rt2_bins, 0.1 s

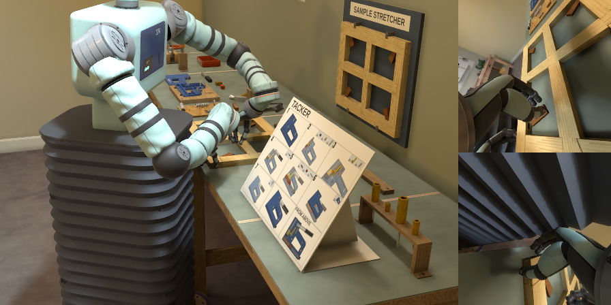R 220 95 16, 16 28 -95, -93 37 -4, 38, tips 13 14 105, 18 65 105, 3 65 105. L 285 223 49, -9 -15 -98, 86 -50 0, 9, tips 13 -29 104, 18 -50 105, 3 -52 105. Base. Camera 642 -1434 693, -21 90 -37, 97 23 0

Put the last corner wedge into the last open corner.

0 128 128 128 128 128 128 133 128 128 128 128 128 128 128 128 128 128 128 128 128 128 128 211 128 131 129 128 125 129 128 127 128 128 128 128
